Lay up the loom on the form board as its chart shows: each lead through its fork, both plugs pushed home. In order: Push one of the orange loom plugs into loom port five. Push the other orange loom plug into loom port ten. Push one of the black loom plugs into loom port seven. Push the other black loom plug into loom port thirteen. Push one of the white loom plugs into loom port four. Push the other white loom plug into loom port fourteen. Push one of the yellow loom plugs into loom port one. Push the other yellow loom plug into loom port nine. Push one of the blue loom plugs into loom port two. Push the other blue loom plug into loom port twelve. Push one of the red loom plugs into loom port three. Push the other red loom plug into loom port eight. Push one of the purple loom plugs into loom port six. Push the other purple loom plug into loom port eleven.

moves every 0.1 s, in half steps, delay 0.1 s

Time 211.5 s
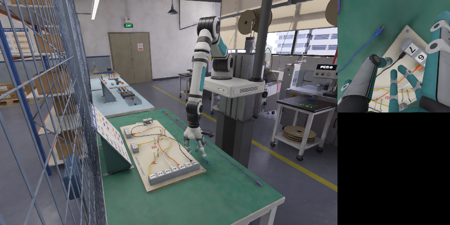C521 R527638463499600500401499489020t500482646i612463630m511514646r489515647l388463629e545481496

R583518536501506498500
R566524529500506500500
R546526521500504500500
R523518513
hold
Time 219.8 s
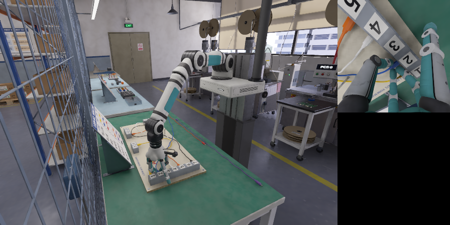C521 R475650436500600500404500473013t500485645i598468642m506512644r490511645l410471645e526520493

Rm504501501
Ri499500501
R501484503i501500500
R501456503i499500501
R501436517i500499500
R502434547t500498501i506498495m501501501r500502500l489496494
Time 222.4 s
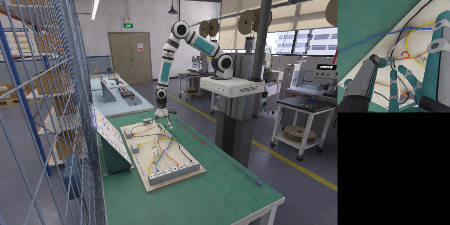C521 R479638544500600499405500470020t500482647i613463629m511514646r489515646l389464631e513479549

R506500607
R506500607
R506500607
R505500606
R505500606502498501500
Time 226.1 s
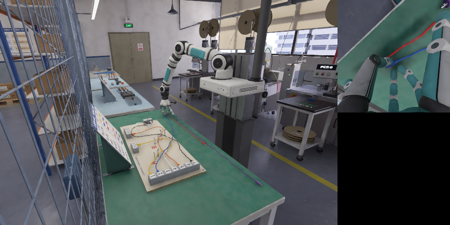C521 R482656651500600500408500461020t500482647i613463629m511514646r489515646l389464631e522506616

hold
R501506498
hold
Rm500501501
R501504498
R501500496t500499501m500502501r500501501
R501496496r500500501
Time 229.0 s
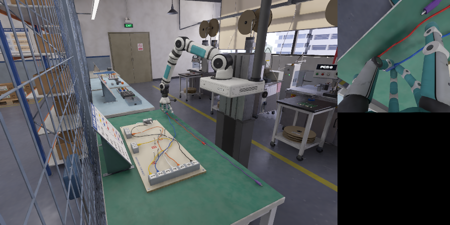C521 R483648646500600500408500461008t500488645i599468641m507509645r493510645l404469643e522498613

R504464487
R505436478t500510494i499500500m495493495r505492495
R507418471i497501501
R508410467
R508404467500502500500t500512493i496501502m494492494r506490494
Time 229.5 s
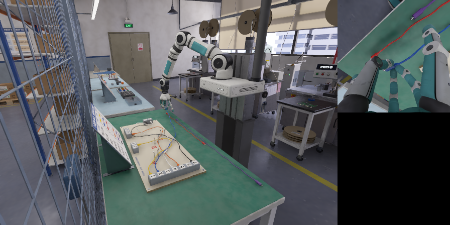C521 R484636642500600500408500461008t500488645i594470643m507509645r493510645l403469642e525487608

R510400468t500513492i496501502m493491494r507489493
R508398467t500514491m493490493r507489492
R508396467498502499500
R509396465t500513492m494491493
R509396465500502500500
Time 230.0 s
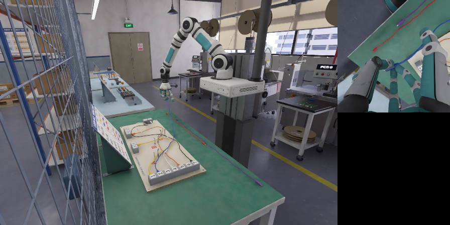C521 R485609633500600500407500463008t500488645i590471645m507509645r493510645l403469642e536466596

R508396467
R508394467499502497500
R508394467499504497500t500514491m493490493r507489492
R506396466
R506396466498502499500
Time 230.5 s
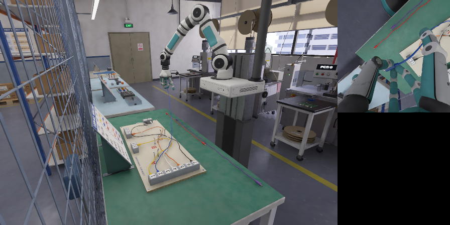C521 R487581624500600501406500465008t500488645i589471645m507509645r493510645l403469642e551451581

R506396468498502499500
R506396468498502499500
R501396469500502500500
R489400469500502500500
R473408471500502500500
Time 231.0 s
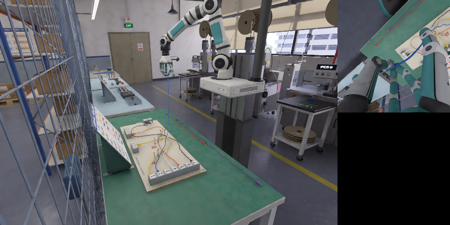C521 R489553615500600500406500467008t500488645i589471645m507509645r493510645l403469642e567444569

R450426478499502502500
R431446485
R418474493499500502500
R413494498t500511493m495492495r505490494
R420510496t500511494m495493495
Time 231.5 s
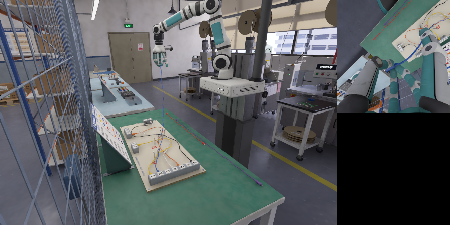C521 R474535609498600501405499468008t500488645i589471645m507509645r493510645l403469642e564445568

R437524489t500509495m496494496r504492495
R469540480t500511494m495493495r505491494
R496552472t500512493m494492495r506490494
R507556471500500500500t500513492m494492494r506490493
R505560470r506489493
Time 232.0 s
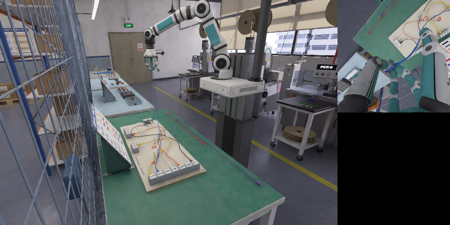C521 R460544605499600501405499468008t500487645i589471645m507509645r493510645l403469642e552449571

R497566470498492499500r506490493
R488568471499484497500
R476564478499474497500
R467556485500466500500
R463550491499462502500
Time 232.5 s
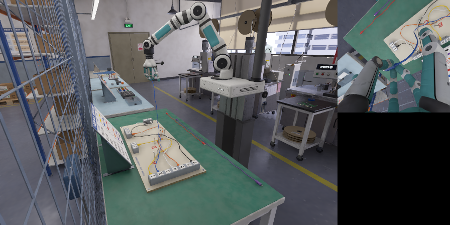C521 R458562598501600500410501457008t500488645i589471645m506509645r493509645l403469642e544453571

R466548489499462502500
R465546491499462502500
R465546491499464502500
R463546491500464500500
R464546489500462500500
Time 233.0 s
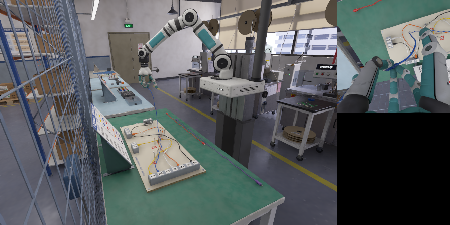C521 R447576595500600500430500428008t500488645i589471645m506509645r493509645l403469642e532461573

R466546489499462502500
R468548488499464502500
R469548486499464502500
R471548485499464502500
R474550482501464503500
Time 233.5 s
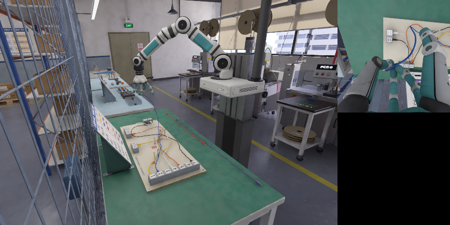C521 R437589592501600499460500408008t500488645i589471645m506509645r493509645l403469642e520471573

R477552480502462501500
R482552478500462500500
R485552474499464502500
R487554473499464502500
R490556472499464502500m495492495r506489493
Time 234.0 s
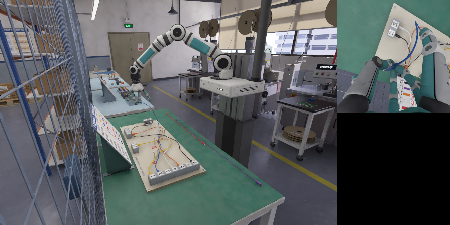C521 R430604586501600500494500400008t500488645i589471645m506509645r493509645l403469642e512482572

R493556469500464500500
R496558467500462500500
R496558467499462502500
R496558465499464502500
R494560465499464502500
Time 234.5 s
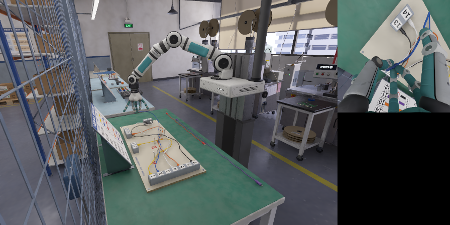C521 R428620577501600500529500404008t500488645i589471645m507509645r493509645l403469642e505492568

R491564462499466502500
R481568459500474500500
R475568461500484500500
R477564472
R484554484m494491494r507491494
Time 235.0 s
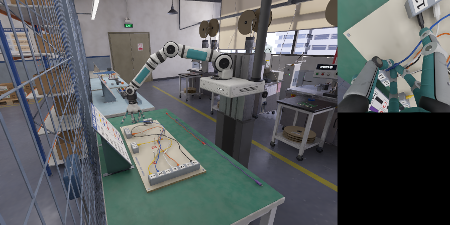C521 R423639567501600500554499416008t500488645i589471645m507509645r493509645l403469642e499508563

R494546494501504503500
R499536497501506503500
R501518498499504502500t500510494m495493495r505493495
Rt500508495m496495496r504494496
hold
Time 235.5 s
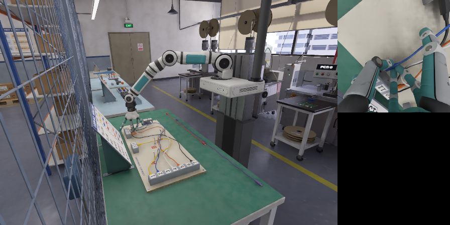C521 R421650565500600500552500415008t500488645i589471645m507509645r493510646l403469642e497520562

hold
Rt500509495m496494496
Rt500510495m495493496r505493495
R504498501
hold
Rt500509495
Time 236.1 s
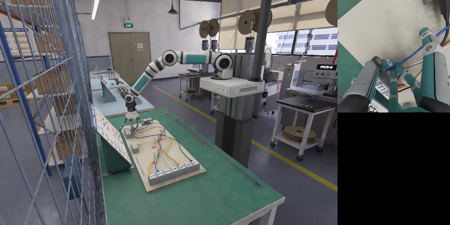C521 R421650565500600500552500415008t500487646i589471645m507509645r493510646l403469642e497520562

Rt500508495m496494496r504494496
Rt500507496m496495497
Rm497495497r504495497
R510478503
R518448508500502500500
R526422512500508500500t500506497m497496497
R532412518500512500500t500507496m496495496
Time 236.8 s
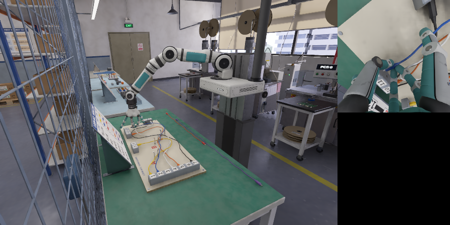C521 R423643566500600500551500414009t500487646i589471645m507510646r493510646l403469642e498514563

R537408524500520500500t500508495m496494496r504493496
R538406526500526500500t500509495m495494496r505493496
R539406529500532500500t500510494m495493495r505492495
R539410531501536498500
R539416531501538498500
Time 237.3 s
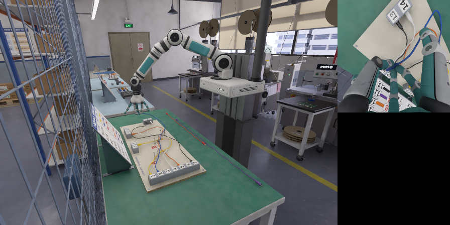C521 R433619573499600500529501404008t500488646i589471645m507510645r493510646l403469642e507488566

R537422530500538500500
R537424530500538500500
R537426530500538500500
R535426530500538500500
R534426532500536500500
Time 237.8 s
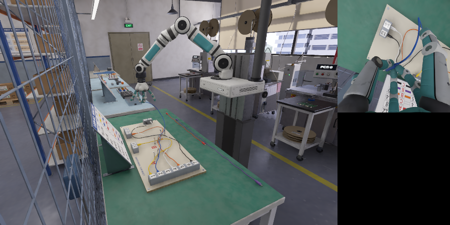C521 R442598581498600501494500400008t500488645i589471645m507509645r493510646l403469642e520471568

R534426532500536500500
R537426530498538499500
R537426530498538499500
R535428530501538498500
R535428530500538500500
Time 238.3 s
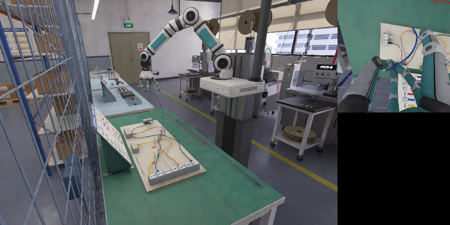C521 R451578589498600501459499409008t500488645i589471645m507509645r493510646l403469642e534459570

R535426530500536500500
R537424530500536500500
R537426530500538500500
R537428530498538499500
R535428530498538499500
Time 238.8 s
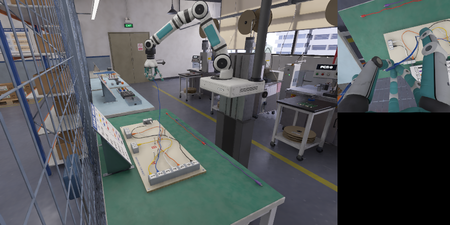C521 R461558598497600501429499429008t500488645i589471645m507509645r493510646l403469642e548450570

R534426532500538500500
R534426532500536500500
R535426530499536502500
R531428528499536502500
R508446521500528500500
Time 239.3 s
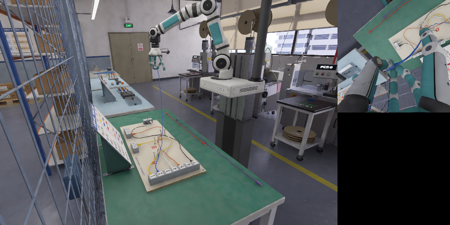C521 R470538606496600501409497458008t500488645i589471645m507509645r493510646l403469642e561445568

R478470510500516500500
R458490501501506503500t500509495r506493495
R453498498t500507496m497495497r504495496
R455498496501500503500
R459498496501500504500
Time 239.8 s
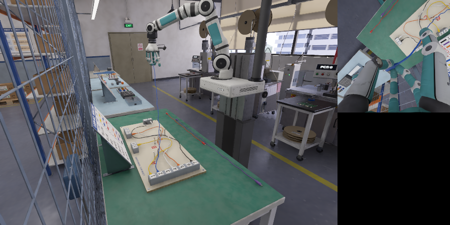C521 R462532608495600502405496468008t500487646i589471645m507509645r493510646l403469642e558446570

R473498498r504494496
Rt500508496m496494496
hold
hold
hold
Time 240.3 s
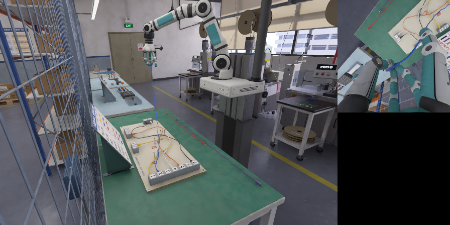C521 R457532607494600503405495468008t500487646i589471645m507510646r493510646l403469642e554448571

hold
hold
R490514497499498497500
R479530493497498495500t500507496m496495497r504495497
R483544486498498493500
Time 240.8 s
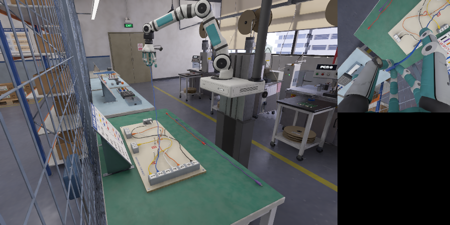C521 R456534607494600502405495468008t500487646i589471645m507510646r493510646l403469642e552449571

R495548482
R505550478499500497500t500506497m497495497
R507550477r503495497
R507552477498500499500
R507550477499500497500
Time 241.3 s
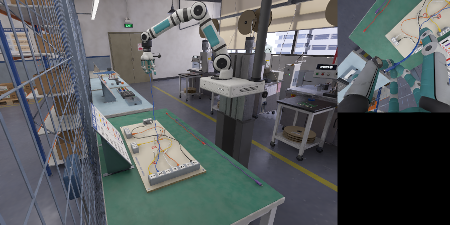C521 R454549601498600501406499467009t500487646i589471645m507510646r493510646l403469642e547451571

R507546479t500506497m497496497
R505540483t500505497r503496498
R505524489
hold
hold
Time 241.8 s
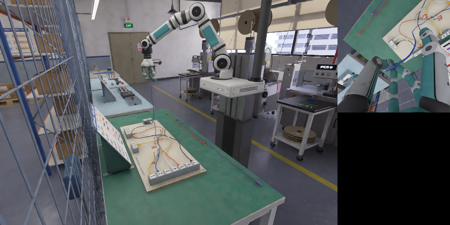C521 R455559597500600500406500467009t500487646i589471645m507510646r493510646l403469642e544453571

hold
hold
R489518496498484499500
R476536495498470499500
R473546494500464500500t500506497r503495497
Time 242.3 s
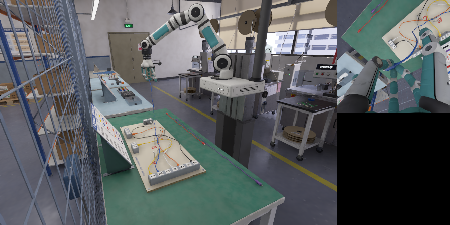C521 R453562596500600499408500460009t500487646i589471645m507510646r493510646l403468642e542454571

R473544494502464501500t500507496m496495497
R473544492500464500500t500508495m496494496r504494496
R473544492499464502500t500509495r505493496
R473546492499464502500
R473544492500466500500t500509495m495493495r505493495
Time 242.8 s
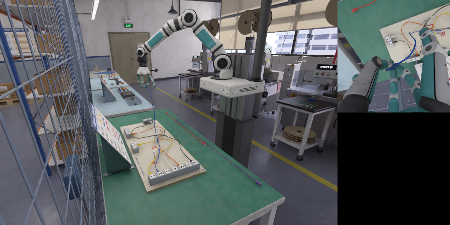C521 R445575594500600500427500431008t500488645i589471645m507510646r493510646l403468642e532461573

R473544492500466500500
R473546492499464502500
R476546490499464502500
R478546489502464501500
R479546487501464503500t500510494m495493495r505492495
